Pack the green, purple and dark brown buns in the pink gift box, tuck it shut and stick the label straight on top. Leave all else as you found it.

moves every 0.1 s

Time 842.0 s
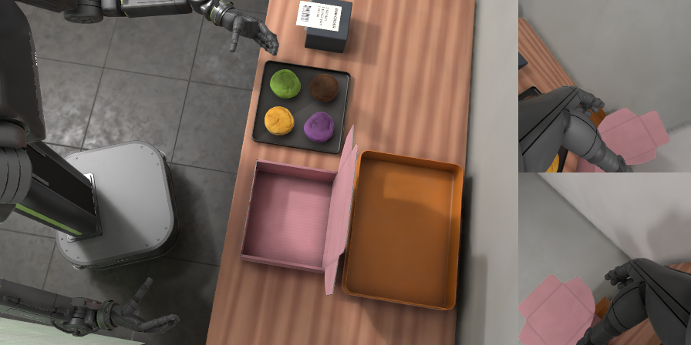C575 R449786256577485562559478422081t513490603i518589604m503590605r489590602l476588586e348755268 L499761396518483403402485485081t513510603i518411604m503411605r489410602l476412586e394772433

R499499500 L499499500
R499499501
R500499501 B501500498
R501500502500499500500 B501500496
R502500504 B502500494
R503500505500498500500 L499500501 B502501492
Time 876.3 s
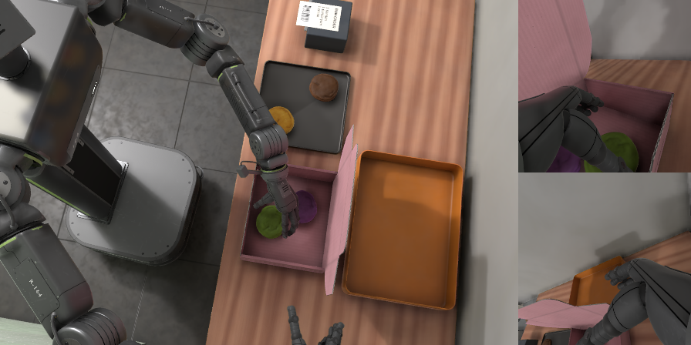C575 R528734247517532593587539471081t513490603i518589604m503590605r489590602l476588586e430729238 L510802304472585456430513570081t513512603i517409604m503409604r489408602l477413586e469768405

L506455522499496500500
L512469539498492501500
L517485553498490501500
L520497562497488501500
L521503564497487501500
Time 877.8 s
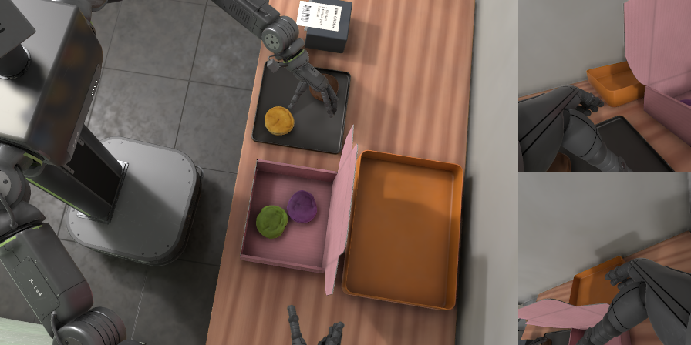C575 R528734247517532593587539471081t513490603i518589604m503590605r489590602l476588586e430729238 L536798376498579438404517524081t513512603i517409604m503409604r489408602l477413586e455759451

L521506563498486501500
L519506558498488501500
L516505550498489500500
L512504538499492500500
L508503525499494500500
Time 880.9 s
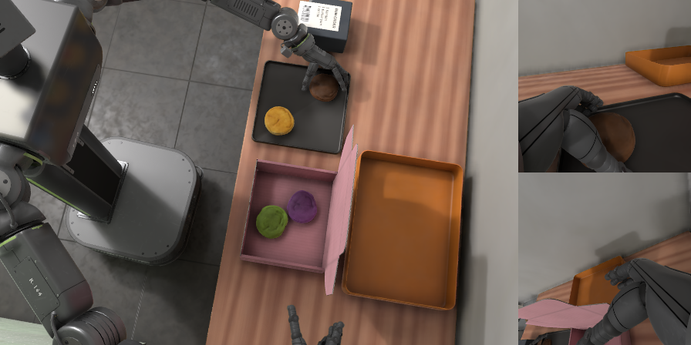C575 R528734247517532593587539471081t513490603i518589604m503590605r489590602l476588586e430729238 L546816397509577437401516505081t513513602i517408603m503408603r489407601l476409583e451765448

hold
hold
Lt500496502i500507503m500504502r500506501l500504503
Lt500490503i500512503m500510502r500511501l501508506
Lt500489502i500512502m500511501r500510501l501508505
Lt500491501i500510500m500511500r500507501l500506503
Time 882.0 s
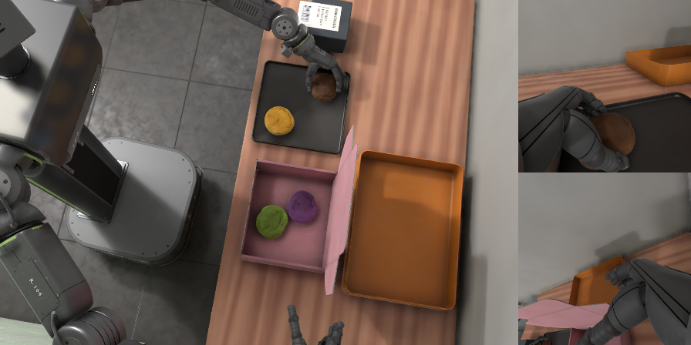C575 R528734247517532593587539471081t513490603i518589604m503590605r489590602l476588586e430729238 L546816397509577437401516505060t513497604i517424605m503423605r489426602l477425591e451765448

Lt500492500i500504500m500503500r500504500l500504501
Li500504500m500504500r500505500l500503500
Lr500505500l500504500
Lm500504500r500505500l500503500
Lt500498500i500502500l500502500
L499497500r500504500l500502500
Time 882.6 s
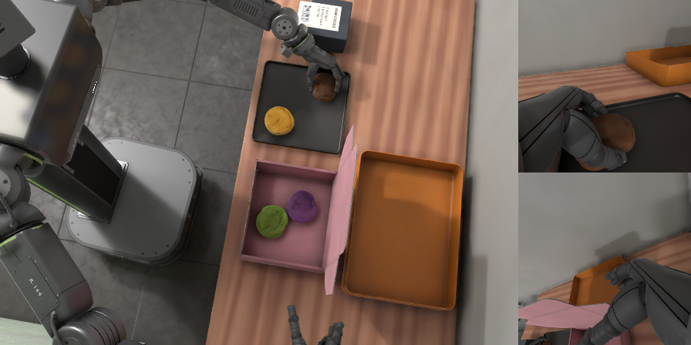C575 R528734247517532593587539471081t513490603i518589604m503590605r489590602l476588586e430729238 L546816397509577437401516505052t513493604i517428605m503428605r489431602l477431592e451765448

L499493500
L499486500e503490507
L499477500l500501500
L498467499
L498457496r500502500
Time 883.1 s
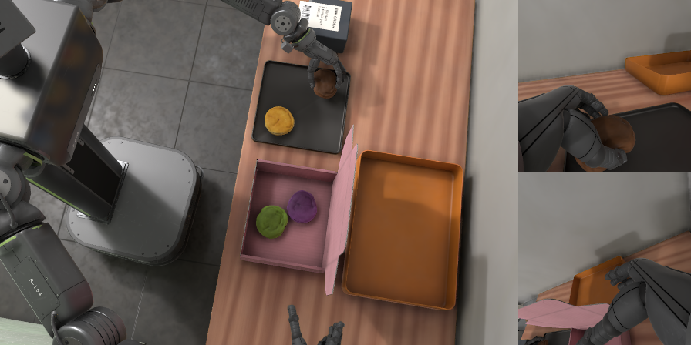C575 R528734247517532593587539471081t513490603i518589604m503590605r489590602l476588586e430729238 L546807396509577437401516505051t513493604i517429605m503428605r489433602l477433592e452761452

L495454486m500501500
L492458471500500500500t499499500
L488468455501500500500
L486479443501499500500
L485486437502499500500
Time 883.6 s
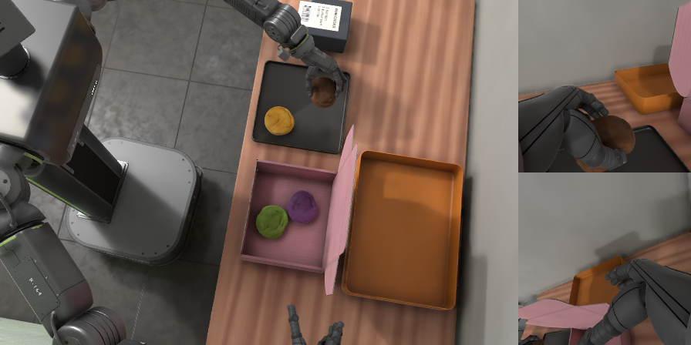C575 R528734247517532593587539471081t513490603i518589604m503590605r489590602l476588586e430729238 L543794383509578438401516505051t513493604i517429605m503429605r489434602l477433592e454757453

L485491436
L485492436502499500500
L485493435
L484493435502498500500
L484494434
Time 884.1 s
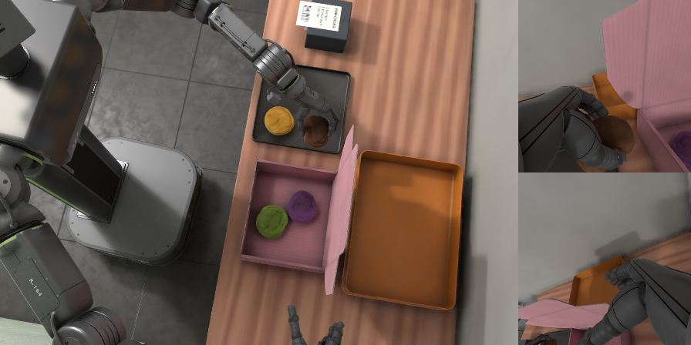C575 R528734247517532593587539471081t513490603i518589604m503590605r489590602l476588586e430729238 L537791356510579440401515504051t513493604i517429605m503429605r489434602l477433592e457768437

L484494435502499500500
L485494436502499500500e511512448
L485495437502499500500
L486497439
L486499440501499500500
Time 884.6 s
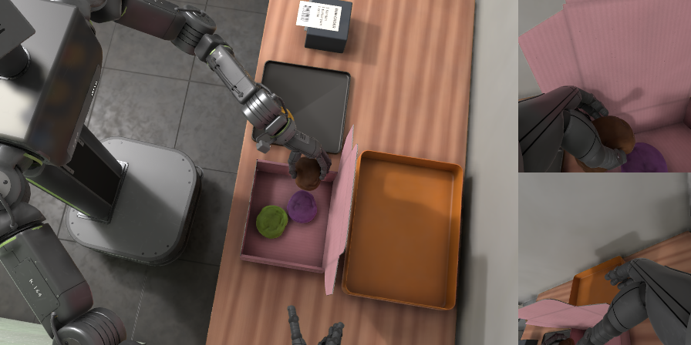C575 R528734247517532593587539471081t513490603i518589604m503590605r489590602l476588586e430729238 L531790326510581443401515503051t513493604i517429605m503429605r489434602l477433592e461774415

L487500442501499500500
L487502443
L488503445501500500500e502495451
L488504448501500500500e502493454
L490503452
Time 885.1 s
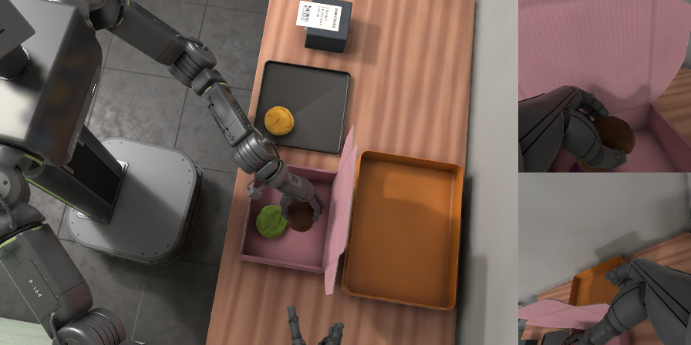C575 R528734246517532593587539471081t513490603i518589604m503590605r489590602l476588586e430729238 L527791304510582444401514503051t513493604i517429605m503429605r489434602l477433592e461774394

L491503459501500500500e501490462
L493502468e505488473
L495502480e507488484
L497500491e506492492
Le503496496
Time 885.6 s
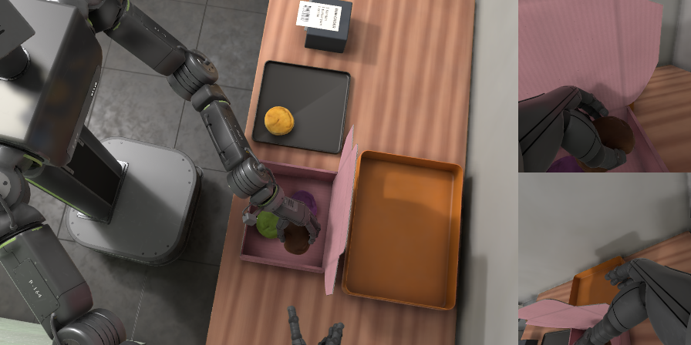C575 R528734246517532593587539471081t513490603i518589604m503590605r489590602l476588586e430729238 L525792291510583445401514503051t513493604i517429605m503429605r489434602l477433592e463770384

hold
hold
L499499501500499500500
hold
hold
hold
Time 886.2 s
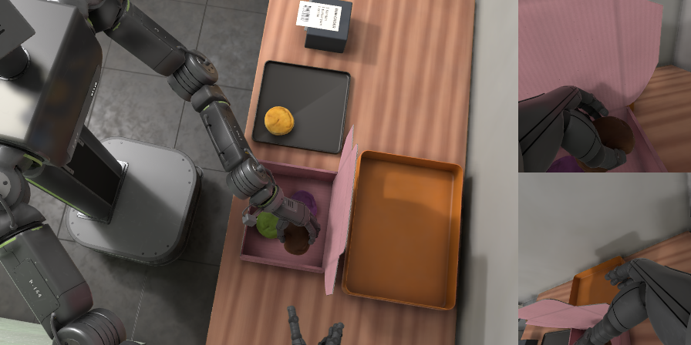C575 R528734246517532593587539471081t513490603i518589604m503590605r489590602l476588586e430729238 L525792291511583445401514502051t513493604i517429605m503429605r489434602l477433592e463770383

hold
hold
L499499502
L499499503
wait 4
L501509501
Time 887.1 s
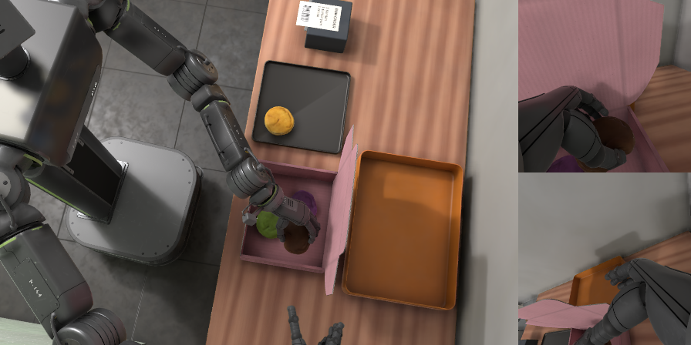C575 R528734247517532593587539471081t513490603i518589604m503590605r489590602l476588586e430729238 L525792291511583445401514502051t513493604i517429605m503429605r489434602l477433592e463771384

L503519500e503496499
L506530499e505494497
L507537499e506492496
L506540500e506492494
L503538500e506491494
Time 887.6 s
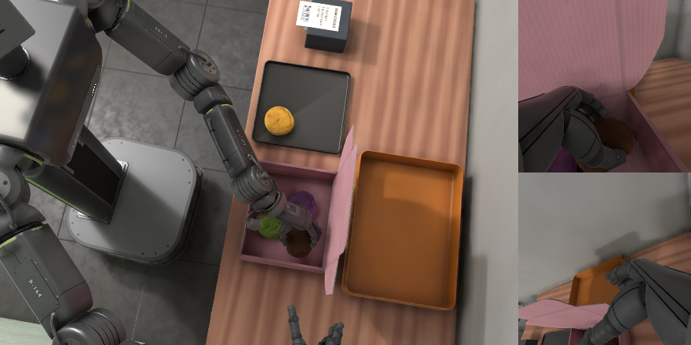C575 R528734247517532593587539471081t513490603i518589604m503590605r489590602l476588586e430729238 L527805290511583445401514502051t513493604i517429605m503429605r489434602l477433592e464769383

L501532502e506492494
L500524503e505493496
L499515503
hold
hold
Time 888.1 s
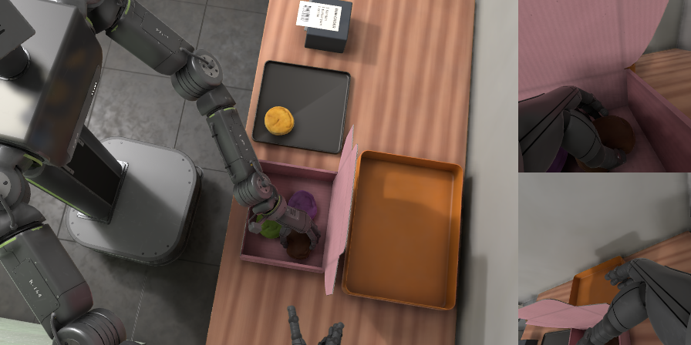C575 R528734247517532593587539471081t513490603i518589604m503590605r489590602l476588586e430729238 L527815291511583445401514502051t513493604i517429605m503429605r489434602l477433592e466767382

hold
hold
R499501504 Lt500500501i500499500m501499500r500499500l500498500
R499502507 L499497502t500507501i500491501m500492501r500490501l499491499
R500504509 L498490502t500515499i500487500m500484500r500480500l499482495
R500504509 L497480502t500515498i500486499m500484499r501482499l500482494
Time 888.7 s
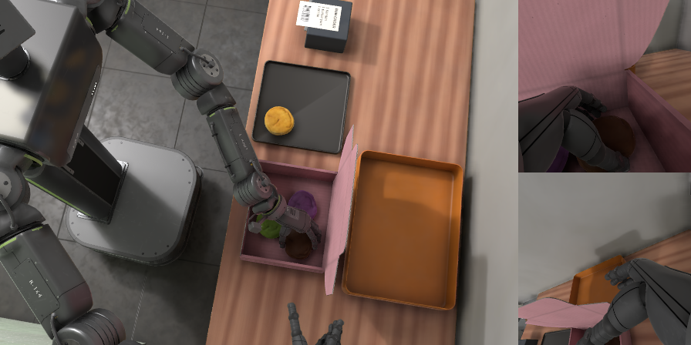C575 R528736248517532593587539471081t513490603i518589604m503590605r489590602l476588586e429730238 L527813291511583445401514502073t513504605i517418606m503417606r489419603l476419589e466767382

R500504510 L496467502i500490498r501488499
R500505509 L494457503t500505499r500493499e512491512
R500507509 L492450506e515489516
R500510508 L491448512498500501500e515489521
R500513508 L490453527496500503500
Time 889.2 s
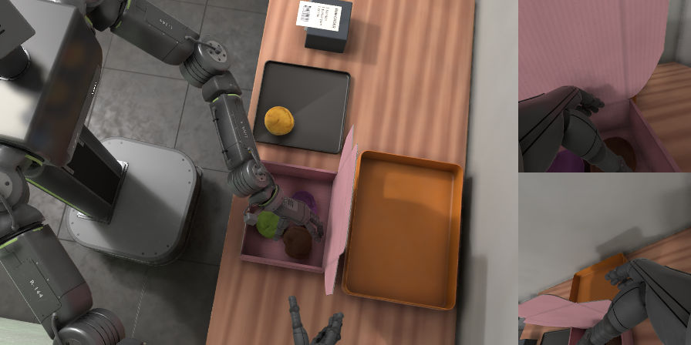C575 R529739251517532593587539471081t513490603i518589604m503590605r489590602l476588586e429732238 L525795293511582444401514501081t513511603i517411604m503410605r489409602l477412585e471764389

R500515508 L490461542494500505500
R499517509 L489470555492499507500
R500516508 L489477562491499508500
R499516507 L488482566490499509500e493500568
R499516506 L489483567490499509500e490495569
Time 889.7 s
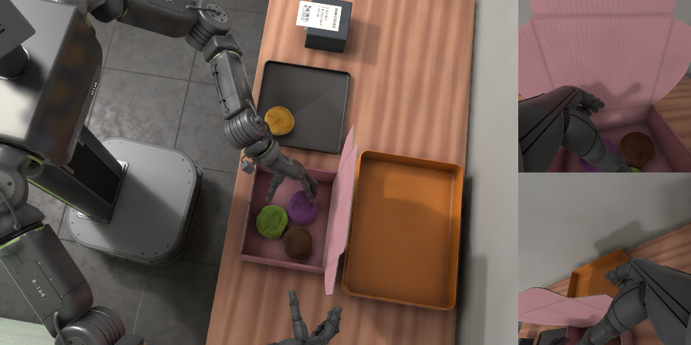C575 R529745254517532593587539471081t513490603i518589604m503590605r489590602l476588586e428735238 L521784313504577436400505499081t513511603i517411604m503410605r489409602l477412585e471765412

R499516506 L491483567489499509500e487491569
R500515505 L493482567488499509500e484486567
R500514505 L499480566487498511500
R500514505 L506477564486498512500
R499514505 L516475556485498513500
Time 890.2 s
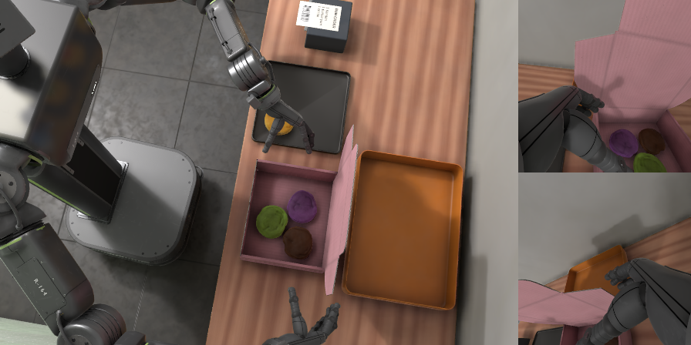C575 R529753256517532593587539471081t513490603i518589604m503590605r489590602l476588586e428739239 L519775342495563422401488497081t513511603i517411604m503410605r489409602l477412585e464759440

R499513504 L527473547483497514500
R499511503 L539472533483497514500
R500509502 L547472521483497514500
R500507502 L548475512484497513500
R499506502 L544478507486497511500
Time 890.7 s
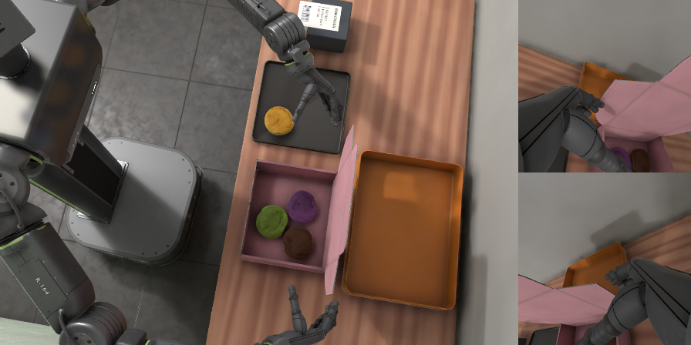C575 R530757257517532593587539471081t513490603i518589604m503590605r489590602l476588586e428741240 L536764353488541410405468498081t513511603i517411604m503410605r489409602l477412585e465751446

R499505502 L534482504489498508500
R498505502 L524487503492498506500
L513492502
L505496501
hold
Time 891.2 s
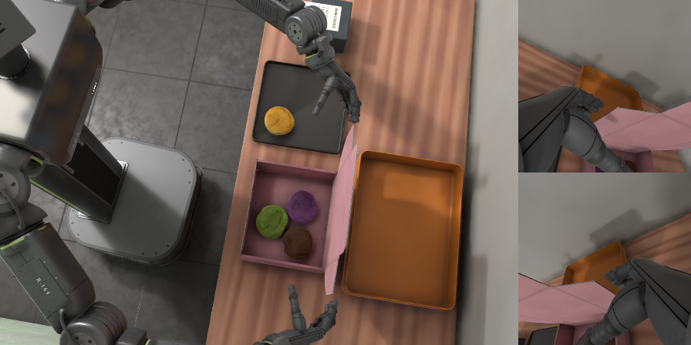C575 R529759257517532593587539471081t513490603i518589604m503590605r489590602l476588586e427742240 L545759354487532406408461500081t513511603i517411604m503410605r489409602l477412585e469750442

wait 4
L499500500
R499499500
hold
hold
hold
Rt502512501i501510495m500514496r498514494l497507495
Rt503521502i502508496m500518494r497517492l496505496
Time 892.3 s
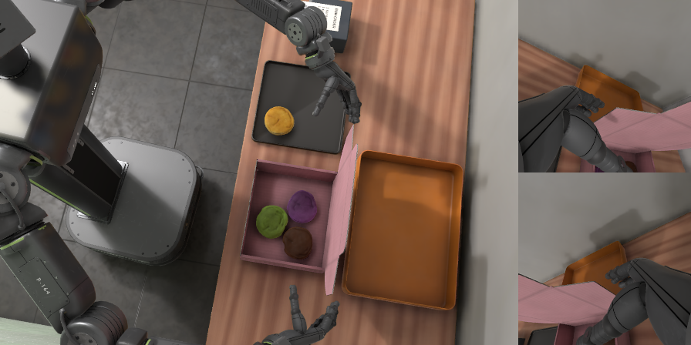C575 R530759257517532593587539471081t513493604i518591603m503593605r489594601l476589585e428742240 L545759354487532406408461500081t513511603i517411604m503410605r489409602l477412585e470750441

Rt504534501i502507497m500518493r497517491l495505497
Rt504535498i502507496m500517491r498516489l496505496
Rt503531496i501507496m500513493r499514488
Rt502519496i501507496m500510494r499510490l498505496
Ri501507496m500507495l498505495
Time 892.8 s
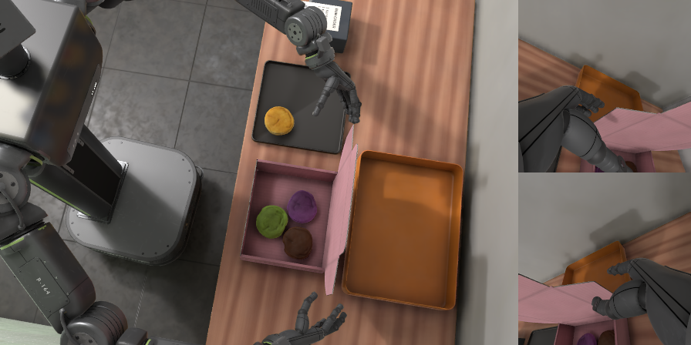C575 R530759257517532593587539471059t518540602i520601599m503621592r486620583l470597579e428742240 L545759354487532406408461500081t513511603i517411604m503410605r489409602l477412585e470750441

Ri501507495m501506495
Ri501507495m501505495l499504495
Ri501507495m500504496l499504495
Rm500503498l498504495
Ri500506495m500502499l498504495
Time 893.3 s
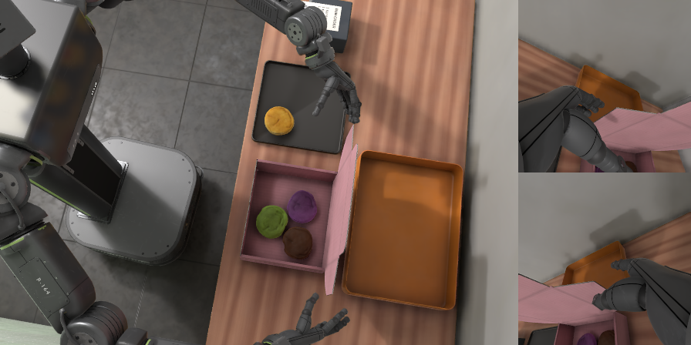C575 R530759257517532593587539471065t519541602i522610592m504629586r485622582l469600575e428742240 L545759354487532406408461500081t513511603i517411604m503410605r489409602l477412585e470750441

Ri500506495l499504495
Ri500506494l499504495
Ri501506494 Lt502488502i502490496m500488498r499486494l496493495
Ri501506493 Lt503479502i502493497m500482494r498483492l495494496
Lt504468502i503493497m501482493r497483491l495495496
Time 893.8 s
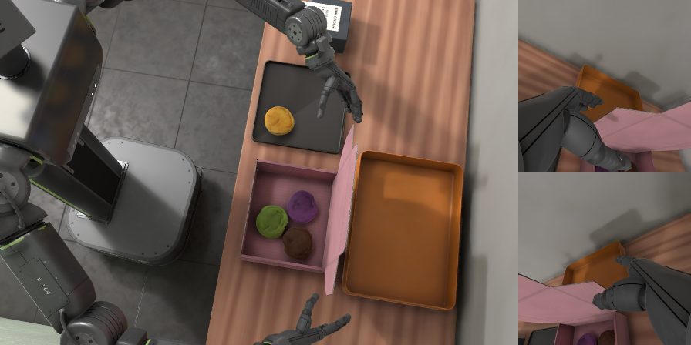C575 R530759257517532593587539471069t519542601i522618584m504629586r485622582l468603572e428742240 L545759354487532406408461500081t514500605i519406602m503399603r488397597l473406582e470750441

Lt504462497i502493496m501483491r497485488l496495495
Lt503468495i501493496m500488493r498486488
Lt502480495i501493495m500491494
Li501493495m500493496l498495495
Li501493495
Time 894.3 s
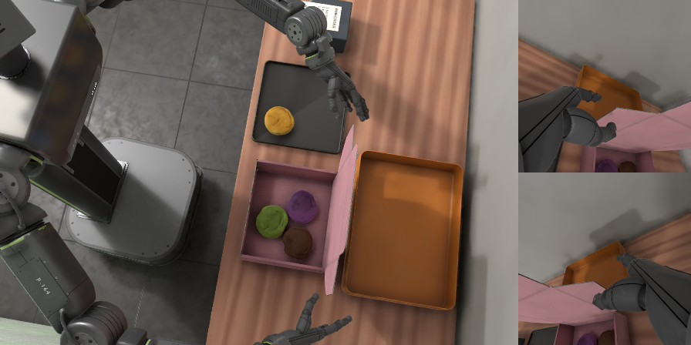C575 R530759257517532593587539471070t519542601i522620581m504629586r485622582l468604571e428742240 L545759354487532406408461500058t519459601i521399598m504378591r485379582l470402578e470750441

Li500493495m500496497l499496495
Li500493495m500495496l499496495
Li500493495l498496495
Li501493495m500496497
Li501494495l499496495
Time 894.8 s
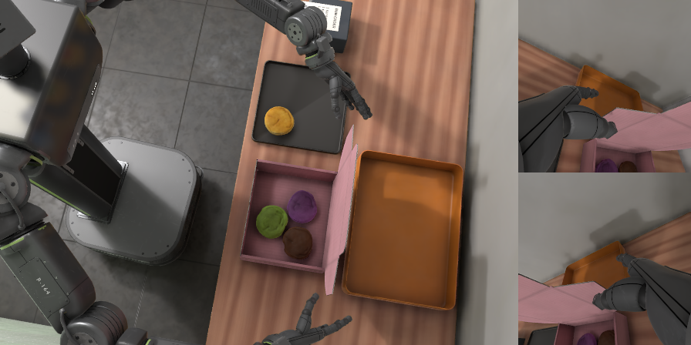C575 R530759257517532593587539471070t519542601i522620581m504629586r485622582l468604571e428742240 L545759354487532406408461500065t519458601i521390593m504371586r485378582l468398573e470750441

Li501494494
R499499502500499500500 L499499499i501494494
R502499507500497500500 L500499493500503500500
R506499514500494499500 L501499486500506500500i500494494
R511499523500490499500 L503499475500510500500i500494494
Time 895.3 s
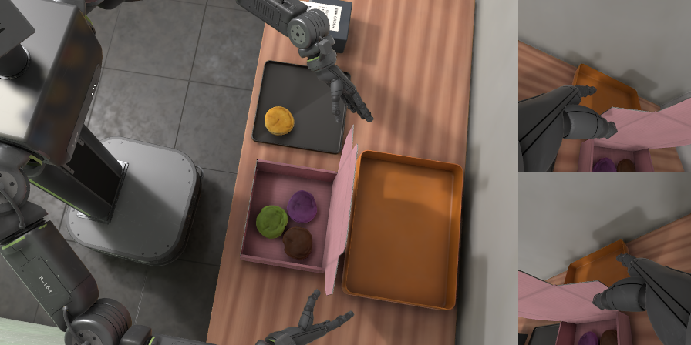C575 R530759259514532594588539473070t519542601i522620581m504629586r485622582l468604571e430742241 L545759352484532406408461502067t519458601i522386589m504371585r485378582l468396571e471750439

R516499531500487500500 L505500467500513500500i500494494
R519499535500485500500 L507499463500515500500i501495494
R519499535500486500500 L507499463500515500500
R516499530500488500500 L506498468500512500500i501498497
R512498523 L505498474i500497496
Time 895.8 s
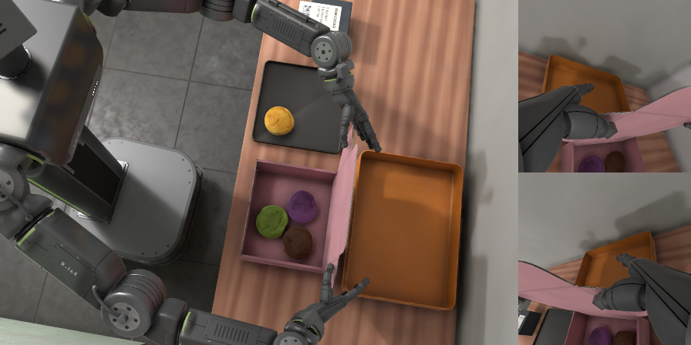C575 R538759272495531595592539492070t519542601i522620581m504629586r485622582l468604571e445737254 L548760336465532412411461522070t519458601i522381584m504371586r485378582l468396571e479749423

R508498516499502500500 L504499483500498499500e506495485
R504498510499511500500e486511487 L502499490500488499500i500497496
R500499505499519500500e470519473 L500499496500481500500
R496499504500522500500t500499500e465517470 L497498498500478500500
R494499504501524499500t498489502e467513472 L495499499500476500500
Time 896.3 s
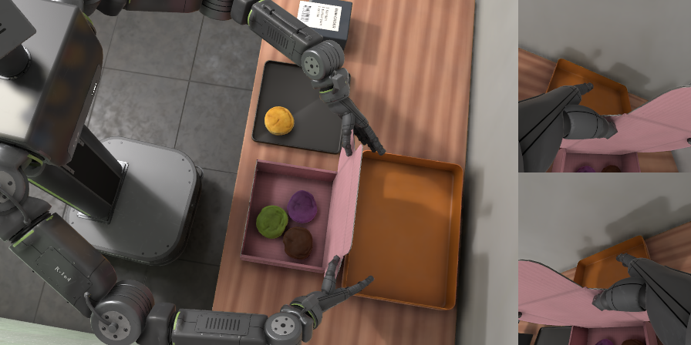C575 R541759275513533594588539474072t518540602i522621581m504629586r485622581l468604571e440740250 L550760333483532407408461503071t519459601i522380582m504371586r485378582l468396571e479748423

R494499504501525499500t498485503 L494499498499476500500t500501500
R494499505501525499500t499489502 L493499498499475500500t499508502
R494499506501525500500t501506498 L493499497499475499500t498514503
R494499508501524500500t501512497 L493499496499475499500t498515503
R493499510501523499500t501515496 L492498495499475499500t499505501
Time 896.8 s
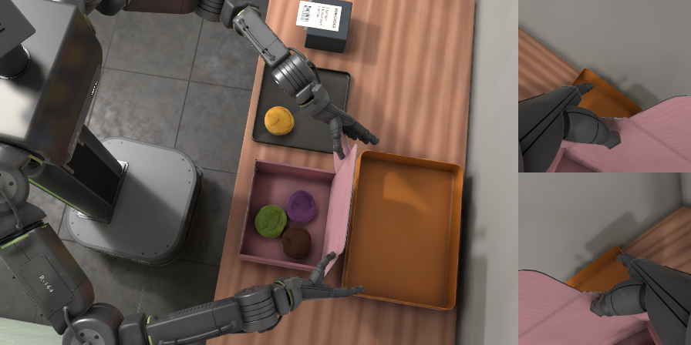C575 R540759276543532584575539447078t518534603i522621581m504629586r485622581l468604571e428740240 L548760332513532406411461474081t517472604i522380582m504371586r485378582l468396571e476753425

R492498514501520499500t503514495 L490499492499478500500t501492499
R491498517500516499500t506512494 L487499488499483500500t502485497
R492498521500511499500t507505496 L485499484499488500500t503488497
R493499524500507500500t501498501 L485499480500493500500t502493498
R495499526t496495504 L486500477
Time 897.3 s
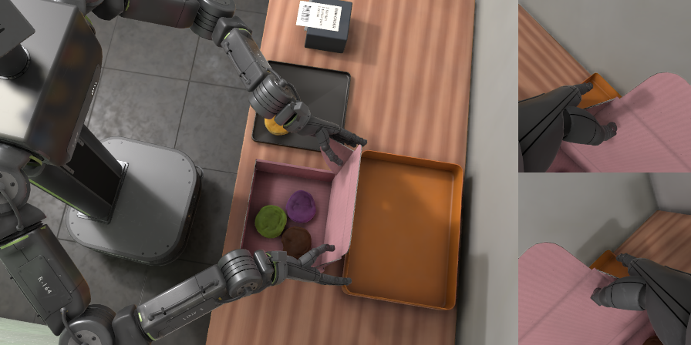C575 R537759284560532573562538432066t523546599i522621581m504629586r485622581l467604571e426743239 L544759326535531412420462455071t520459602i522380582m504371586r485378582l468396571e474760417

R497500527t495495503 L488501476
R496500525500499500500t496497502 L488501478500501501500l499500500e502501483
R495500522500497500500t497499500 L488501482500503501500e502499489
R496501515 L491500488
R497501508t500499500 L495501494
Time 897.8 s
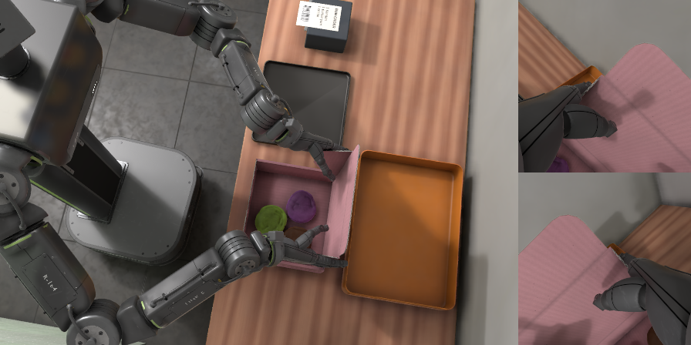C575 R535759292559532574563538433070t518543601i523622580m504629585r485623580l468605570e428746242 L540760318533532411419461456071t519458601i522377579m504371586r485378582l467396570e474761411

R498501505r500499502l498502497 Li501496494
R499501504501499500500i500497504r499498504l496503495 Li501496493r500501500
Rt501500500i499495506m499499501r499496506l496503495 Li502496493r499500499
Ri499493508m499498502r499494507l501499501 Li502496493r499501501l499499498
Ri498491508m499499501r498495506l503497504 L499500500499501500500m500501500r499504504l498498496
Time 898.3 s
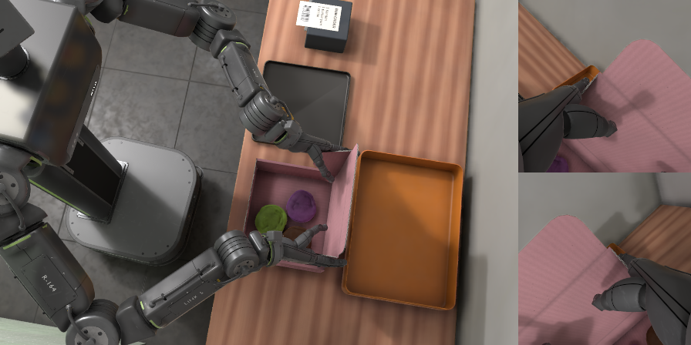C575 R535759292559532574563538433070t519542601i523620581m503628586r486622581l464607566e427746242 L539760318533532411419462455074t519458601i524373573m504369584r485376579l467395570e474761410

Ri498492507r497498502l503497505 Li500500499m499500499r499506507l497497495
hold
Lt515501498i498506509m500502503r500504505l500501501
Re502506504 Li498507510r500505507l502503504
Re501519511 Li497507509m501501502r501506508l502504505
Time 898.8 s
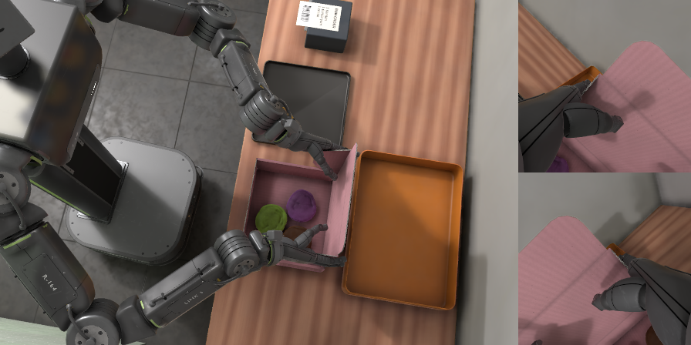C575 R535759292559532574563538432068t519542601i522616585m503628586r484622582l467604571e427746242 L539760319534532412419462455072t533459600i523376578m503371586r485377581l466395570e474761411

R500500505e500532519 Lr501508509
Re500541527 Li498502503r501507507
Rt515499499i501504496m501501499r501503496l499500500e501545534 Lt499500501i499498498r501501501
Ri502504497r503505493l498501498e502545540 Lt499500501i500496494r501498497
Ri503502499r504505493l497503495e503542545 Li501496493r501498496
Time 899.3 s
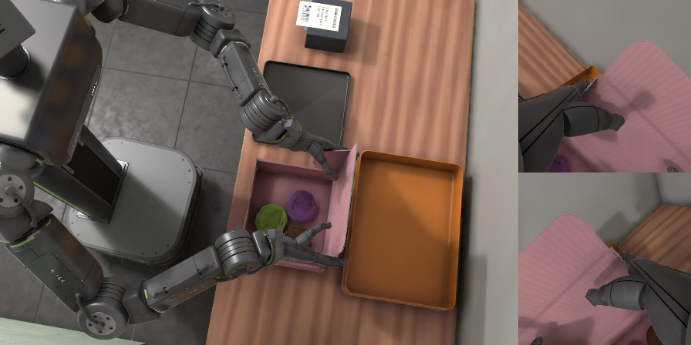C575 R535759293559532574563538433072t532541600i522622579m504629585r485625577l466605570e427761252 L539760318534532412419462455074t533459600i522375576m504370585r485377580l467396571e474761411

Ri503500501r504505493l497503495e504539550 Li502496493m499501500r500498497
R500501502t499500500i503497504m500499502r500500499l497503494e506534552 Li502497494m499501500r500501500l500502503
Ri502495506m499498502r498496505l500500499e505524541 Li501498496m499502501r500502503l500504505
Ri500493508l502498503 Li500501501m499503503r500504505
Rt501500500i498494506 Li500502504m499503504r499506508l500505506
